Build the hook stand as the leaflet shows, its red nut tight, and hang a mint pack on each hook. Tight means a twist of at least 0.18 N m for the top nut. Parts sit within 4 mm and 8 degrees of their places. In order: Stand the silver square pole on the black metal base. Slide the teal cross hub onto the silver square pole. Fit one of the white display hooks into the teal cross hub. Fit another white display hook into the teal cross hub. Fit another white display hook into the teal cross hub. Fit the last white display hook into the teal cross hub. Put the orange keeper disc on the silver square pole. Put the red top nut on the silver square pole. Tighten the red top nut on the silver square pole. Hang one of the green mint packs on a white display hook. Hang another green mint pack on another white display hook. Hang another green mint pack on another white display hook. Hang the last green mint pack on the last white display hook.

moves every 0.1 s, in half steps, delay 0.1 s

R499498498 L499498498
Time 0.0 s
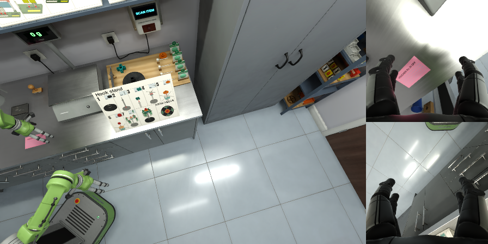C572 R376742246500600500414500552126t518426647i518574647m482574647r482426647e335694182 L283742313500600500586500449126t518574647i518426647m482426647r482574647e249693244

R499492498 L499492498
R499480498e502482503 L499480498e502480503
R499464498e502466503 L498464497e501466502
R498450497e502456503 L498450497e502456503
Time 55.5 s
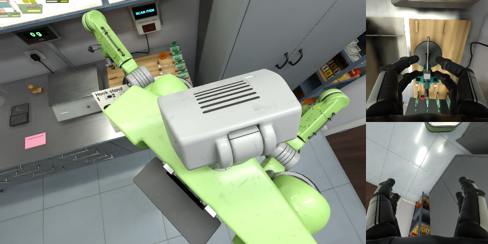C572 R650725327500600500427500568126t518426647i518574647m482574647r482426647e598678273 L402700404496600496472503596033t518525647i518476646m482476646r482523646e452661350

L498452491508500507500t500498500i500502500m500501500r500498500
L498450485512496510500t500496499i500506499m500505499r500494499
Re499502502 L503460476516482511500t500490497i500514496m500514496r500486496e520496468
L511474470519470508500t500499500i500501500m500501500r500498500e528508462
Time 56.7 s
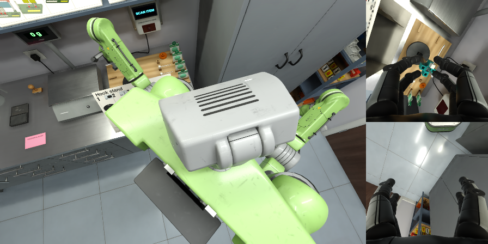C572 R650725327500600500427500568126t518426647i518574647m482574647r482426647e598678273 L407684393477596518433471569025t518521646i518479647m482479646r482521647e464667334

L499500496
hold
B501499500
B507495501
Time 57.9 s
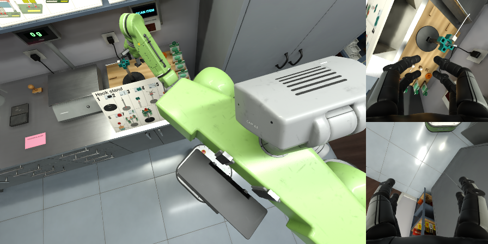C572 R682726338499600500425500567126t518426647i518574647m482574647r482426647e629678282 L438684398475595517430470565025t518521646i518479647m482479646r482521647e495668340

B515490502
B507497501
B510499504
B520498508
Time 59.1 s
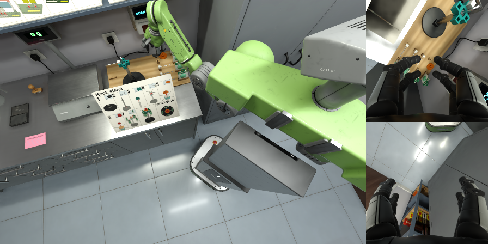C572 R706726374499600500420500559126t518426647i518574647m482574647r482426647e659678315 L457684411474595515425470559025t518521646i518479647m482479646r482521647e520668360

B511498505
hold
hold
hold
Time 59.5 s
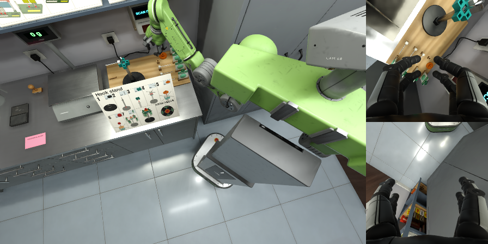C572 R708725383500600500418500557126t518426647i518574647m482574647r482426647e663678321 L458684414474595514423470557025t518521646i518479647m482479646r482521647e523668363

hold
hold
hold
hold
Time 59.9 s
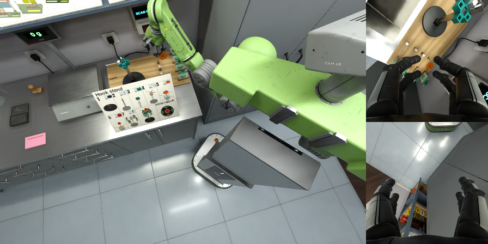C572 R708725382500600500418500557126t518426647i518574647m482574647r482426647e663678321 L458684413474595515423470557025t518521646i518479647m482479646r482521647e523668363

hold
hold
L499506497505490498500
L499518502510476498500
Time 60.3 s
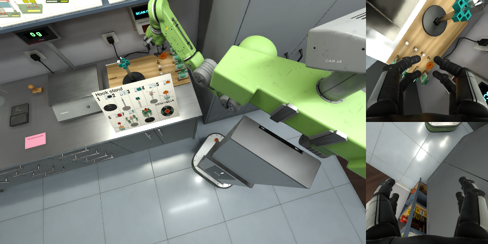C572 R708725382500600500418500557126t518426647i518574647m482574647r482426647e663678321 L458684413474595515423470557025t518521646i518479647m482479646r482521647e523668363

Re501498503 L498528508510464492500e492526507
L499536511510454483500e487518509
L499538513509450480500e489502510
L497538512508448482500
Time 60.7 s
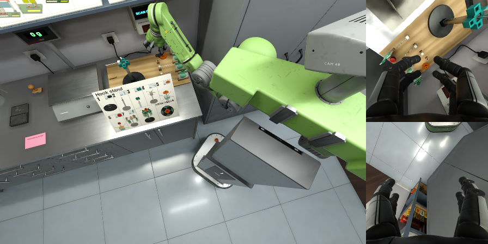C572 R708726382500600500418500557126t518426647i518574647m482574647r482426647e663678321 L458690415477596515409473533025t518521646i518479647m482479646r482521647e522672364

L498540510508448482500
L498540508507448484500
L498538510507446485500
L499538513507446484500
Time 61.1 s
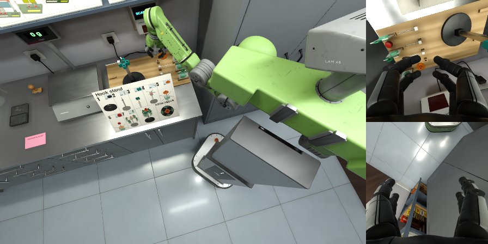C572 R708725382500600500418500557126t518426647i518574647m482574647r482426647e663678321 L457699418485598513401486493025t518521646i518479647m482479646r482521647e520671366

L499538513507446485500
L499540513505446485500
L499540513505446485500
L497538512504446486500
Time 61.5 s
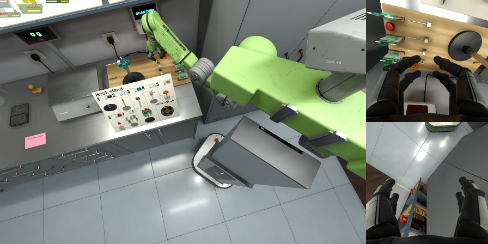C572 R708725382500600500418500557126t518426647i518574647m482574647r482426647e663678321 L457709422492599511412498453025t518521646i518479647m482479646r482521647e518670367

L498538510502446486500
L499538511502448486500
L499540513500446485500
L497540512500446487500
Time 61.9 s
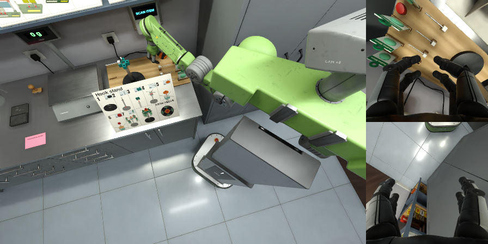C572 R708725382500600500418500557126t518426647i518574647m482574647r482426647e663678321 L457718425499599511439508422025t518521646i518479647m482479646r482521647e516670370

Re499498502 L497538512498446486500e483510514
Re500496500 L499538513498446486500e482516516
L499538513497446488500
L499538513495446487500
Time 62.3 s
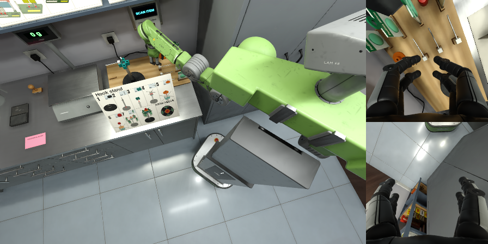C572 R708725382500600500418500558126t518426647i518574647m482574647r482426647e663677321 L456727428506599510477511403025t518521646i518479647m482479646r482521647e511671373

L499538513495448487500
L499534513494452489500
L498526508495462491500
L500518504498474495500
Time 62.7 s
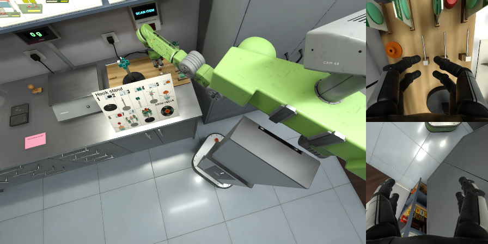C572 R708725382500600500418500558126t518426647i518574647m482574647r482426647e663677321 L456736432513599508517506402025t518521646i518479647m482479646r482521647e507670377

L500508500499486497500
L501500498
hold
L502498496
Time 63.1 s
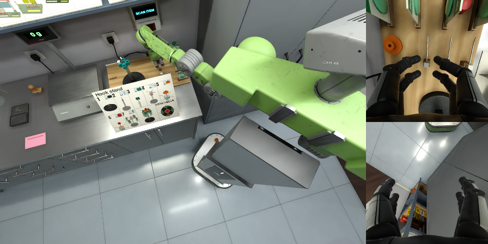C572 R708725382500600500418500557126t518426647i518574647m482574647r482426647e663677321 L456738433515599508530504405025t518521646i518479647m482479646r482521647e506669378

L501500498
L504516500
L508534502
L509540504499500502500
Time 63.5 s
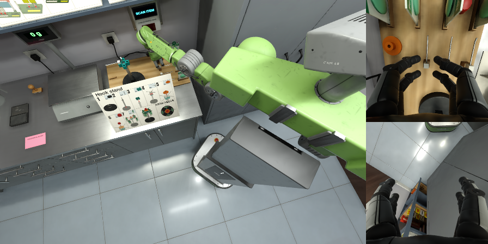C572 R708725382500600500418500558126t518426647i518574647m482574647r482426647e663677321 L456739433514599509530504405025t518521646i518479647m482479646r482521647e506670378

L509536504497500501500
L504522500
hold
hold
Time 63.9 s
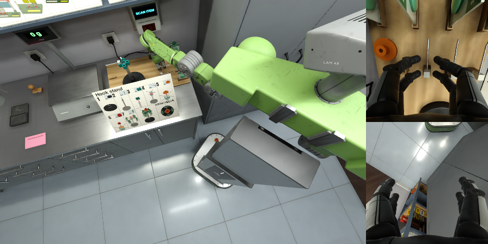C572 R708725382500600500418500557126t518426647i518574647m482574647r482426647e663677321 L458748434514599507529502404025t518521646i518479647m482479646r482521647e506673379

hold
Lm500512497r500488497
Lm500513496r500486496
Lm500513496r500487496
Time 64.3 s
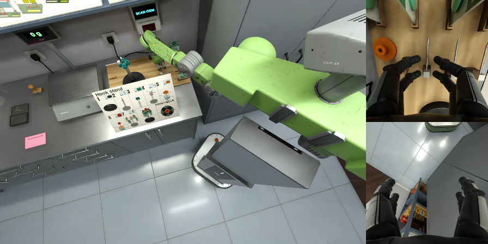C572 R708725382500600500418500558126t518426647i518574647m482574647r482426647e663677321 L458748434514599507530503404025t518521646i518479647m482481646r482519646e506673379

Lm500512496r500488496
Lm500513495r500486494
hold
hold
hold
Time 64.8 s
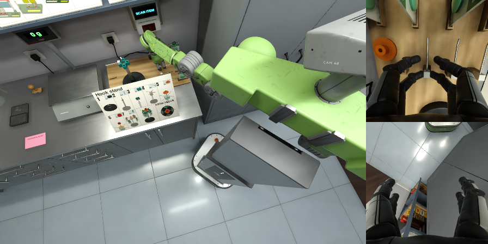C572 R708725382500600500418500557126t518426647i518574647m482574647r482426647e663677321 L458748434514599507530503404025t518521646i518479647m482487645r482512645e506673379

hold
L502486496
L502472496
L501466498
L499466497
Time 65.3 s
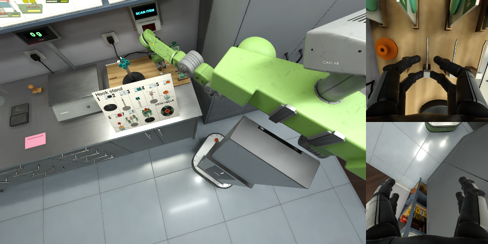C572 R708725382500600500418500557126t518426647i518574647m482574647r482426647e663677321 L458745434514599507529503404025t518521646i518479647m482487645r482512645e507672379

L497466497
L496470494
L498482495
L500494496
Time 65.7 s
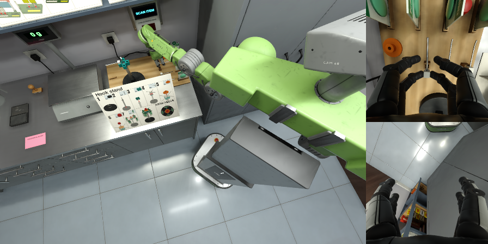C572 R708725382500600500418500558126t518426647i518574647m482574647r482426647e663677321 L457739434514599507530503404025t518521646i518479647m482487645r482512645e506669379

hold
hold
L495480487500488500500e502502492
L487460476499474502500e503500484
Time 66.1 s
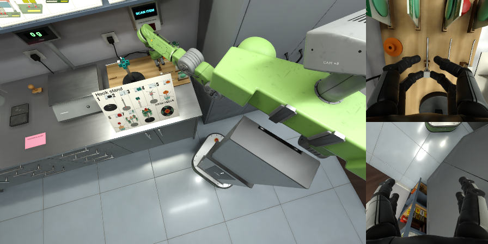C572 R708725382500600500418500557126t518426647i518574647m482574647r482426647e663677321 L457738433514599507531502405025t518521646i518479647m482487645r482512645e506668379

L476440465499462502500e501498478
Re501498503 L470426460499452502500e495498478
L464418459499446502500e489492482
Re501498503 L458416463500446500500e482480487
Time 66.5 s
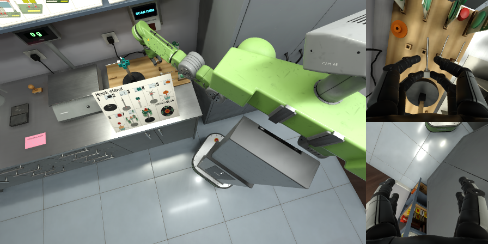C572 R708725382500600500418500558126t518426647i518574647m482574647r482426647e663677321 L451724427509599511559503419025t518521646i518479647m482487645r482512645e507669374

L454416470500446500500e476464489
L451416473500446500500e471458496
L448418479503446499500e466458498
L444422483503444499500e462458502
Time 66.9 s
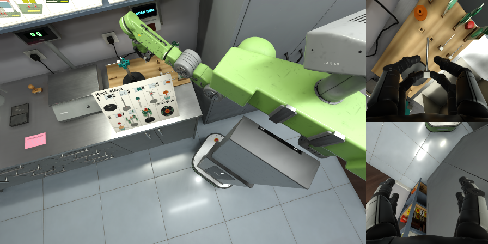C572 R708725382500600500418500557126t518426647i518574647m482574647r482426647e663676321 L440706421504599514586503450025t518521646i518479647m482487645r482512645e502662371

L436424486503444499500e456452504
L430432490505446498500e452454504
L423444491507446499500e447454505
L417458489507446499500e446460502
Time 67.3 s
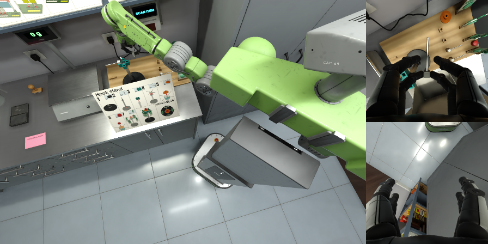C572 R708725382500600500418500557126t518426647i518574647m482574647r482426647e663676321 L426691419500598518599502489025t518521646i518479647m482487645r482512645e492652372

L418482482507450499500e452472495
L429506478506456501500e462486491
L456522482504472502500e479504493
L481526489504486502500e494518495
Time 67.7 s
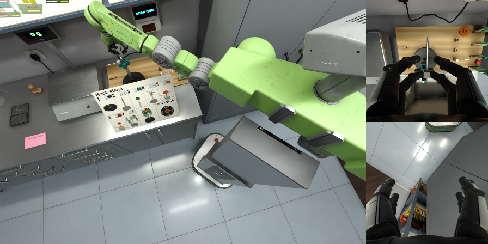C572 R708725382500600500418500558126t518426647i518574647m482574647r482426647e663677321 L409688416495598520597500525025t518521646i518479647m482487645r482512645e481644372

Re499500502 L494518495e498520499
Le501508498
L502500496499500502500
hold
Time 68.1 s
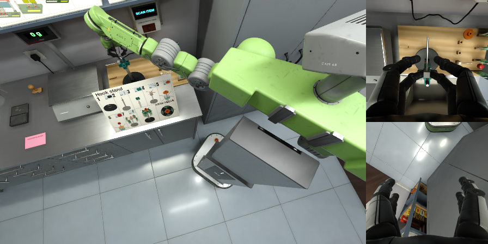C572 R708725382500600500418500558126t518426647i518574647m482574647r482426647e663677321 L407692415494598521596500528025t518521646i518479647m482487645r482512645e480646371

L502500496
hold
L503500497
L505500498501500503500
L505502498
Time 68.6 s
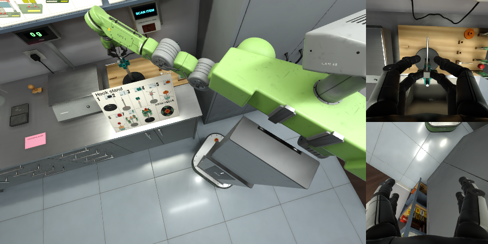C572 R708725382500600500418500557126t518426647i518574647m482574647r482426647e663677321 L408692415494598521596500528025t518521646i518479647m482487645r482512645e481646371

L505506498499500502500
L503512497
L502518496
L500524496500500500500
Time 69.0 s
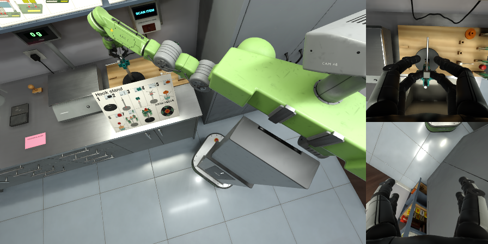C572 R708725382500600500418500557126t518426647i518574647m482574647r482426647e663677321 L408693416492598521596502528025t518521646i518479647m482487645r482512645e482649371

L500524496
L500514496
hold
hold
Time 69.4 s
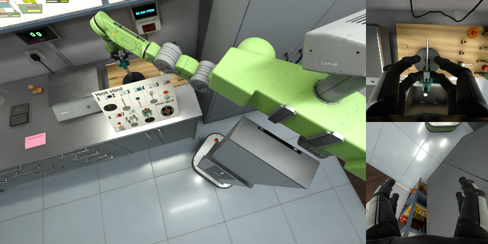C572 R708725382500600500418500557126t518426647i518574647m482574647r482426647e663677321 L408698415492598520596502528025t518521646i518479647m482487645r482512645e482652371

hold
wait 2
L501500498
hold
L502500496
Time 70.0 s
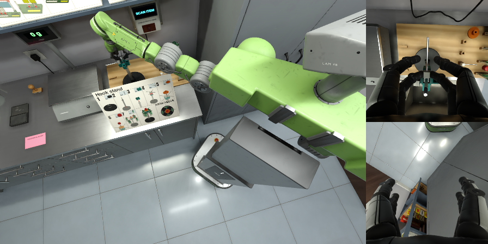C572 R708725382500600500418500557126t518426647i518574647m482574647r482426647e663677321 L408699416492598520596502528025t518521646i518479647m482487645r482512645e482652371

hold
hold
hold
Lm500506498r500493498
Lm500501500r500499500
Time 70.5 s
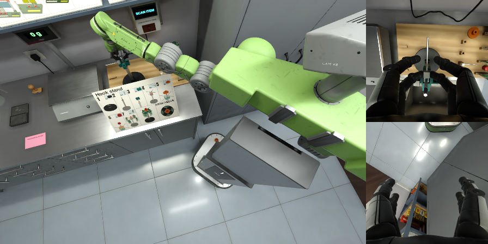C572 R708725382500600500418500557126t518426647i518574647m482574647r482426647e663677321 L408699415492598520596502528025t518521646i518479647m482487645r482512645e482652371

Lt500501500i500499500m500499500r500501500
Lt500502500i500498500m500499500r500502500
Lt500503500i500497500m500498500r500502500
Lt500503500i500496500m500497500r500503500
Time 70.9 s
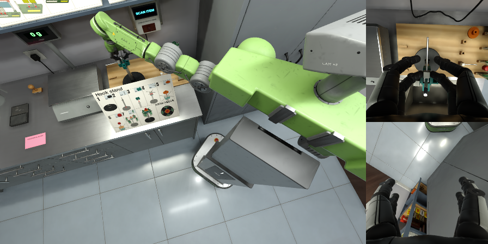C572 R708725382500600500418500557126t518426647i518574647m482574647r482426647e663677321 L408699415492598520596502528027t518521646i518478647m482486645r482514645e482652371

Lt500501500i500498500
Lm500494501r500506501
Lm500494501r500506501
Lm500494501r500506501
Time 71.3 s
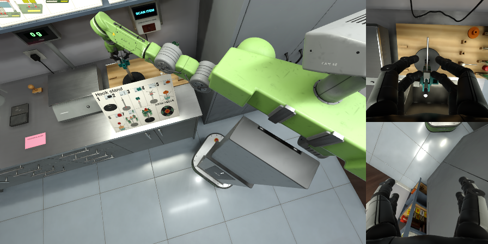C572 R708725382500600500418500557126t518426647i518574647m482574647r482426647e663677321 L408699416492598520596502528032t518524646i518476647m482482645r482517645e482652371

hold
hold
L502480496t500498500i500503499m500502500r500499500
L505462498500502500500t500497499i500505498m500504499r500496499
